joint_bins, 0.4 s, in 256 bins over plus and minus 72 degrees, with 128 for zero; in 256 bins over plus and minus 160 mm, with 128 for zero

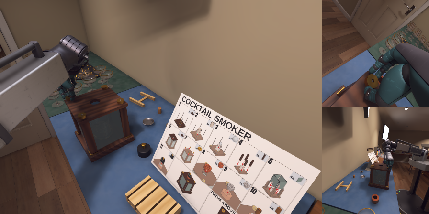R joints -25 96 199 34 -82 -68, 640 398 1082, 0 0 -100, -5 100 0, 26, tips 15 26 122, 24 68 123, 7 66 123, -9 31 78, -18 32 70. Torso joints 706. Base. Camera 366 -294 1457, 65 52 -56, 61 -79 -2

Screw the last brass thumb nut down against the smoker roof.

126 128 106 119 143 154 20 129 134 127 127 126 127 127 126 127 128 127 126 129 128 125 128 128 128 128
